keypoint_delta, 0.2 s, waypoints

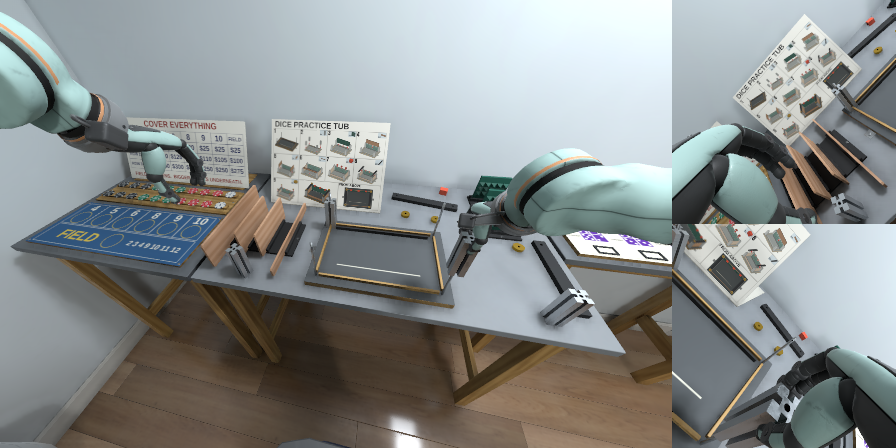R 243 320 292, -1 100 -1, 23 1 97, 22, tips 13 21 104, 20 56 105, 5 57 105. L -254 195 314, 0 100 0, -20 0 -98, 40, tips 13 -13 104, 20 -66 105, 5 -65 105. Base. Camera 517, -2 67 74, 100 3 0

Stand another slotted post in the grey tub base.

R500570500503500514497500486t502518494i499491498m500491497 L500500500500500500500500500t500500500i500500500m500500500 B499500500
